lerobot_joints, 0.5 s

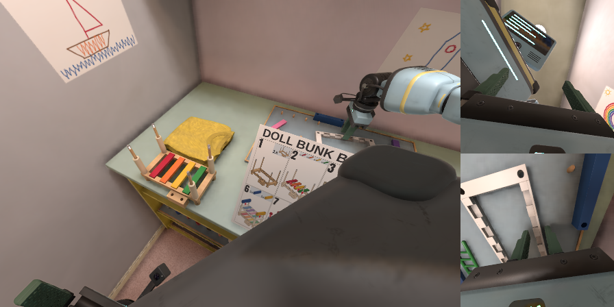R joints 96 81 -96 61 -81 70 -67, 392 -705 41, 0 0 -100, 73 -69 0, 31. L joints 1 6 -28 125 164 -72 26, 225 92 306, 0 -20 98, 77 63 13, 110. Torso joints 443. Base. Head -30 50. Camera 160 -39 551, 56 -32 -76, -50 -87 0
{"right_j1.pos": 96.0, "right_j2.pos": 80.5, "right_j3.pos": -95.6, "right_j4.pos": 61.1, "right_j5.pos": -81.4, "right_j6.pos": 69.8, "right_j7.pos": -67.4, "right_grip.pos": 28, "left_j1.pos": 0.5, "left_j2.pos": 5.9, "left_j3.pos": -27.6, "left_j4.pos": 125.5, "left_j5.pos": 163.9, "left_j6.pos": -71.9, "left_j7.pos": 26.4, "left_grip.pos": 100, "t1.pos": 442.8, "forward.pos": 0.0, "left.pos": 0.0, "turn_left.pos": 0.0, "pan.pos": -30.1, "tilt.pos": 49.9}

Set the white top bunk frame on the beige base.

{"right_j1.pos": 97.3, "right_j2.pos": 79.1, "right_j3.pos": -101.6, "right_j4.pos": 59.1, "right_j5.pos": -78.2, "right_j6.pos": 66.1, "right_j7.pos": -68.8, "right_grip.pos": 28, "left_j1.pos": 0.5, "left_j2.pos": 5.9, "left_j3.pos": -27.6, "left_j4.pos": 125.4, "left_j5.pos": 163.9, "left_j6.pos": -72.0, "left_j7.pos": 26.4, "left_grip.pos": 100, "t1.pos": 443.0, "forward.pos": 0.0, "left.pos": 0.0, "turn_left.pos": 0.0, "pan.pos": -30.1, "tilt.pos": 49.9}
